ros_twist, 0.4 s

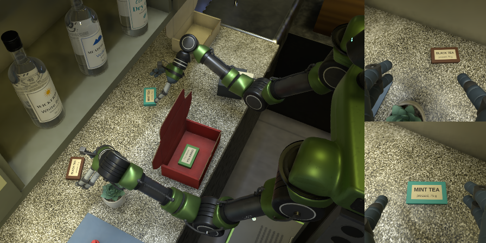R 734 -189 81, 59 33 -74, 56 -83 8, 119, tips 0 -69 145, 12 67 146, -12 67 146. L 727 291 142, 58 22 -78, 31 -95 -4, 102, tips 0 60 146, 12 -59 147, -12 -59 147. Base. Camera 156 681 1287, 27 -51 -82, -89 -46 0

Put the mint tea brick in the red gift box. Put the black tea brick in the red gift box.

right_twist: {linear: {x: 0.001, y: 0.000, z: -0.001}, angular: {x: 0.00, y: 0.00, z: 0.00}}
right_gripper: {position: 0.119}
right_thumb: {thumb_x: 0.000, thumb_y: 0.000, thumb_z: 0.000}
right_index: {index_x: 0.000, index_y: 0.000, index_z: 0.000}
right_middle: {middle_x: 0.000, middle_y: 0.000, middle_z: 0.000}
left_twist: {linear: {x: 0.109, y: -0.057, z: -0.074}, angular: {x: -0.02, y: 0.19, z: 0.04}}
left_gripper: {position: 0.115}
left_thumb: {thumb_x: 0.000, thumb_y: 0.012, thumb_z: 0.000}
left_index: {index_x: 0.000, index_y: -0.012, index_z: 0.000}
left_middle: {middle_x: 0.000, middle_y: -0.012, middle_z: 0.000}
cmd_vel: {linear: {x: 0.000, y: 0.000}, angular: {z: 0.000}}
